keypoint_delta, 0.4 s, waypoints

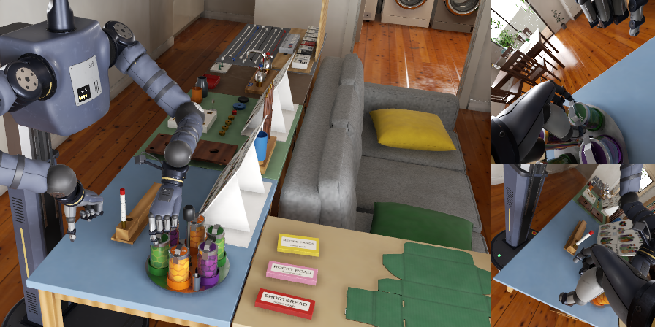R -363 861 1207, 0 100 0, 22 0 98, 49, tips 15 2 124, 15 90 125, 7 44 75, -10 41 66, -21 39 59. L -171 908 1255, 0 100 0, 21 0 98, 37, tips 15 -10 124, 14 -78 125, 6 -45 63, -10 -43 57, -22 -42 51. Base. Camera 1034, 3 48 88, 100 -7 0

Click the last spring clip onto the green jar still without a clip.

R500500500499500496501500504i500500500m500500499r500500499l500500500 L500523500497500486504500515t503461491i506536489m500500499r499500499l500501500 B500500500
